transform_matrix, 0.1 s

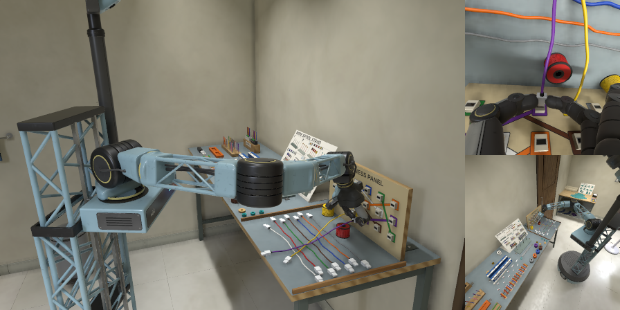R 871 242 77, 31 24 -92, -47 88 7, 11, tips 0 -19 158, 30 123 158, 0 15 160, -30 121 160. Base. Camera 555 -997 719, -12 95 -29, 99 11 -4
matrix: -0.826 -0.469 0.313 0.871 -0.409 0.880 0.241 0.242 -0.388 0.071 -0.919 0.077; gripper: 0.011; thumb: 0.000 -0.019 0.158; index: 0.030 0.123 0.158; middle: 0.000 0.015 0.160; ring: -0.030 0.121 0.160
base: 0.000 0.000 0.000

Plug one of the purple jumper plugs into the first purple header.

matrix: -0.826 -0.467 0.315 0.872 -0.407 0.881 0.240 0.241 -0.390 0.070 -0.918 0.074; gripper: 0.000; thumb: 0.000 -0.006 0.150; index: 0.030 0.126 0.156; middle: 0.000 -0.007 0.148; ring: -0.030 0.126 0.155
